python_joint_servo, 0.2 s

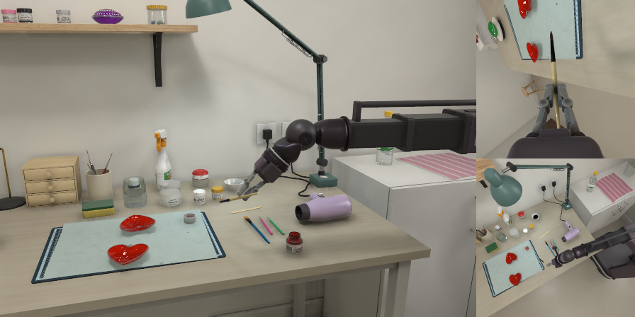R joints -81 116 116 -4 -47 93, 189 834 170, 16 67 -73, -12 -72 -68, 6. Torso joints 563. Camera -693 1089 508, 93 -25 -26, -26 -96 0
arm.servo_j([-1.419, 0.116, 0.116, -0.077, -0.819, 1.628])
arm.gripper.move(0.006)
torso.move(0.563)

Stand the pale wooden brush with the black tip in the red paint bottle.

arm.servo_j([-1.410, 0.107, 0.107, -0.033, -0.814, 1.749])
arm.gripper.move(0.000)
